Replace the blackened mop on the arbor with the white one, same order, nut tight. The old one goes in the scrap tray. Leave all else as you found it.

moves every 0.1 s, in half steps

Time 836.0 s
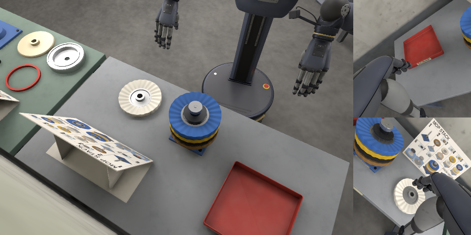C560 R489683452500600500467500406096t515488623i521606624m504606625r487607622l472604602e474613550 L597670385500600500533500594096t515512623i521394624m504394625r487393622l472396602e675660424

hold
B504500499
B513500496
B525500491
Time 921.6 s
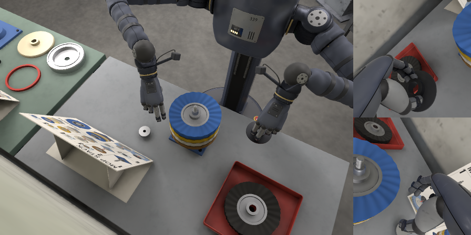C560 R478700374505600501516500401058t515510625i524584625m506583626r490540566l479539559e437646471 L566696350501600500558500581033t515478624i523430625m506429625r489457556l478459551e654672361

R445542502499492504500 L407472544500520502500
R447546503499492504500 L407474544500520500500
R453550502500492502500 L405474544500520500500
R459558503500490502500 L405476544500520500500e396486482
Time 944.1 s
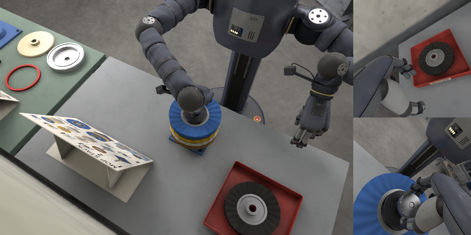C560 R511697375500600500540500592045t515516624i524576625m506576625r490540565l479539559e471648419 L589681340500600500528500596057t515489624i524418625m506417626r490460566l479460559e672661372

R500500500498590500500t503534491i499484497m500482495r500500497l501501497
R498500500500606500500t503535490i498483496m500481494r500500497l501501497e433496559
R498500500500608500500r500500497
R498500500500610500500r500500497l500500498e431490581
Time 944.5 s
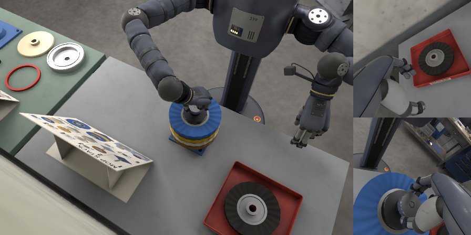C560 R511697374499600500591501541043t515517624i524575625m506575625r490540561l479540555e457647431 L589681340500600500528500596057t515489624i524418625m506417626r490460566l479460559e672661372

R498500502498610500500r500501497l500500498e438478585
R498500502498610500500e451466583
R498500502498606498500r500501497l500501498e469450572
R500500502498592498500e488434555
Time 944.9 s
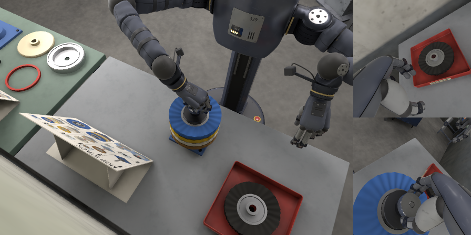C560 R511697374500600500592500460043t515517624i524575625m506576625r490541558l479540553e447639447 L589681340500600500528500596057t515489624i524418625m506417626r490460566l479460559e672661372

R500500502500580500500e508418536
R500500502500574500500t504534490r500501499l500501499
R500500502498564500500e541406511
R500500502500558500500
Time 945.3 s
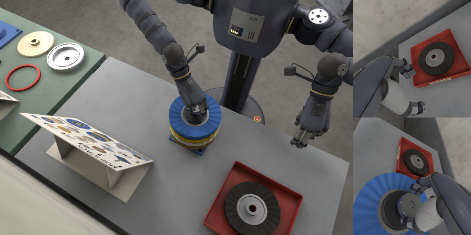C560 R511697374501600500557500418043t515517624i524575625m506575625r490542556l478542551e451621453 L589681340500600500528500596057t515489624i524418625m506417626r490460566l479460559e672661372

R500500502500554502500e552426495
R499502504502556502500e530464491
R499502504502564502500e507502483
R500502502500570502500e497526473
